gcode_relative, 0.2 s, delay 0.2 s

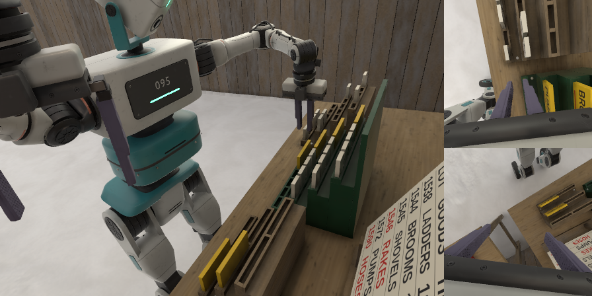R 390 -352 401, 0 0 -100, 52 86 1, 128. L 342 402 121, -2 10 -100, 99 14 0, 24. Base. Camera 740 -437 612, -59 62 -52, 77 63 -13

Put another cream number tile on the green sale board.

T2 G91 G1 X-10.0 Y24.8 Z-21.7
